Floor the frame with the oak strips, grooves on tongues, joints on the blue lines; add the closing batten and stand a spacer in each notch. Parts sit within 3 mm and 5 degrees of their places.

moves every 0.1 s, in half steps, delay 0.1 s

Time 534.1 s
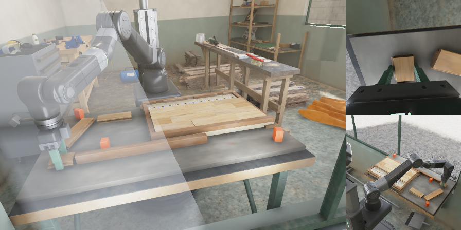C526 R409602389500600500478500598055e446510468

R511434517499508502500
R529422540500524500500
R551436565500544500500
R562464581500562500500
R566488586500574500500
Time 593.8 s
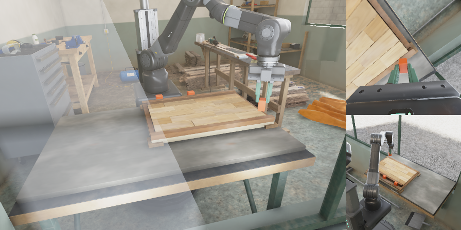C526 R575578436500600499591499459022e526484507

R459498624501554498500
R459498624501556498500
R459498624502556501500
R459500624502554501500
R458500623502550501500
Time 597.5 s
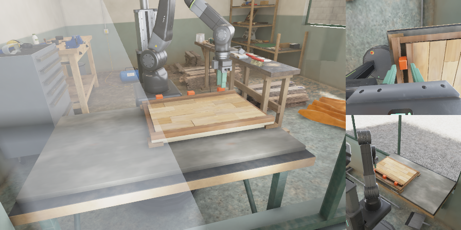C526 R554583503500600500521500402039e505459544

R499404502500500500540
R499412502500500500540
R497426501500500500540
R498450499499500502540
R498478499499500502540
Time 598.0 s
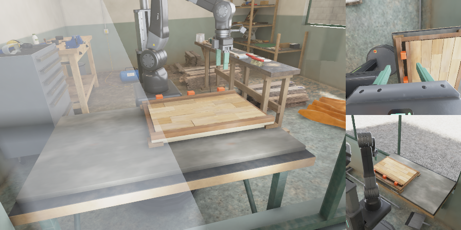C526 R553561503501600500521500402079e491454551

hold
hold
hold
hold
hold
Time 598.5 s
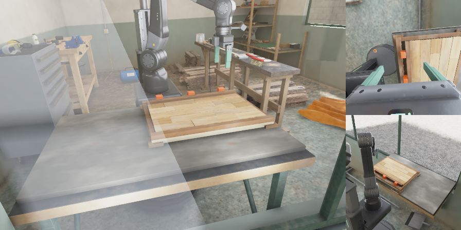C526 R553560503500600500521500402110e490454552

hold
hold
hold
hold
hold
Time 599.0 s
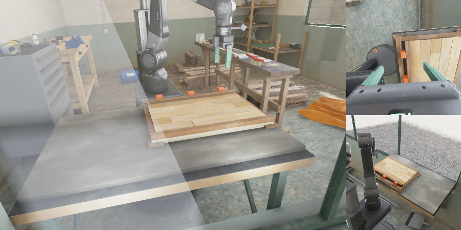C526 R553560503500600500521500402110e490454552

done
